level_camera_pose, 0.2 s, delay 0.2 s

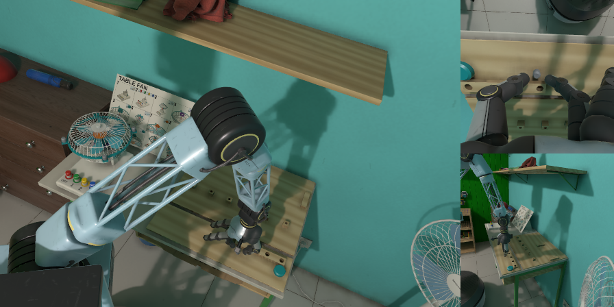R 191 1100 597, -1 100 0, -92 -1 40, 30, tips 0 -28 175, 30 124 157, 0 25 178, -30 125 157. Camera 1151, 10 71 70, 99 -14 0
R548775399499600500408499540030t500500500i500500500m500500500r500500500

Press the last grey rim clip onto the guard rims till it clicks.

R548780399500600501408499540023t500504500m500495500
